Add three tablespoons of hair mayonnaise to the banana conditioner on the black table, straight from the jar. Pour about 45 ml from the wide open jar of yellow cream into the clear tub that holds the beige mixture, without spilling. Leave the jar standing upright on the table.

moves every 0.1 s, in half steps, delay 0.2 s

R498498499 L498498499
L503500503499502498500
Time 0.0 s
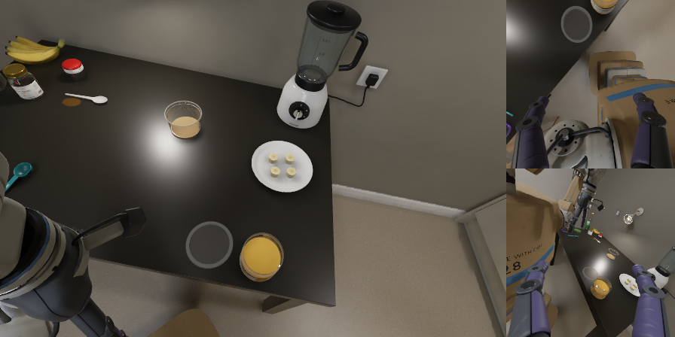C555 R537580220428519566559467574126t500426646i500574647e584608136 L461592262500600500559500419126t500575646i500426647e403532283

L509504510501504496500
L522512521502508493500
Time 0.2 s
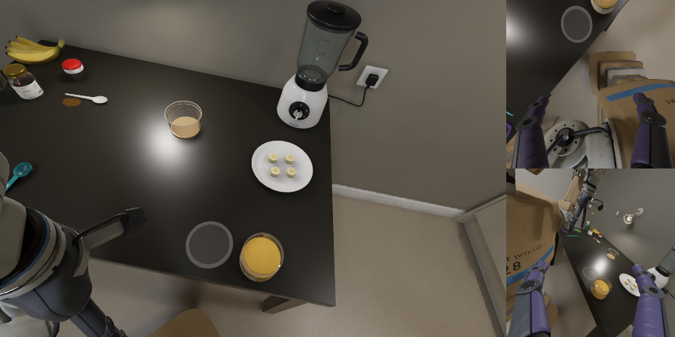C555 R537581220428519566559467574126t500426646i500574647e584608136 L462592262500600500558500419126t500575646i500426647e403532283

L537522535503514489500
L551530548504520484500
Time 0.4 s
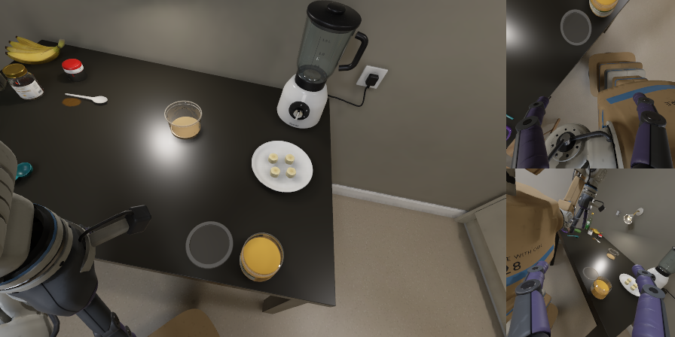C555 R537581220428519566559467574126t500426646i500574647e584608136 L463593264502600500557499418126t500575646i500426647e403532284

L559536556503522481500
L562538557504524476500
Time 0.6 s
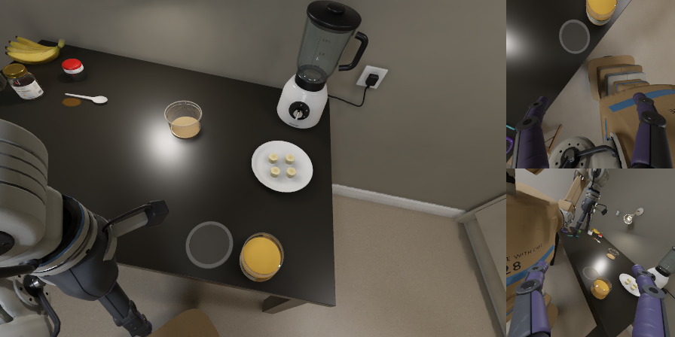C555 R537581220428519566559467574126t500426646i500574647e584608136 L468596268506600501552497414126t500575646i500426647e404532285

L561540555506526476500
L560542552506528476500e522526550
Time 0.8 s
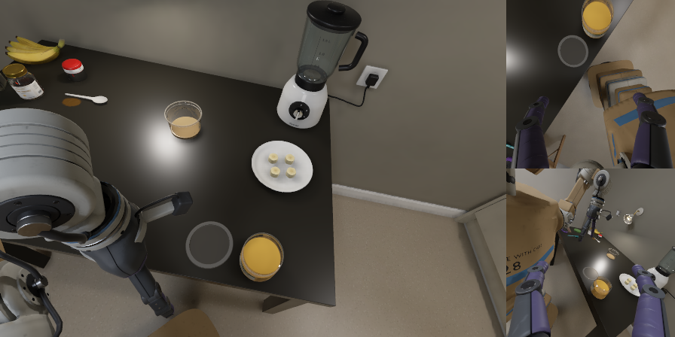C555 R538581220428519566559467574126t500426646i500574647e584608136 L475600274513599500544495410126t500575646i500426647e407533288

L557542546505528474500e519532553
L554544543505528474500e515536552
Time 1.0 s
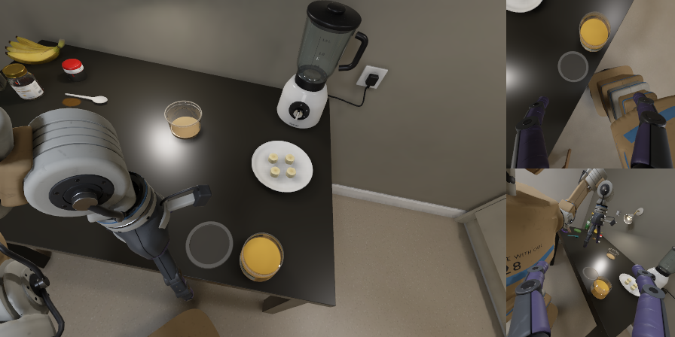C555 R537581220428519566559467574126t500426646i500574647e584608136 L482604280521598500535493406126t500575646i500426647e409534293

L550542536505526474500e514540548
L546542531506526476500
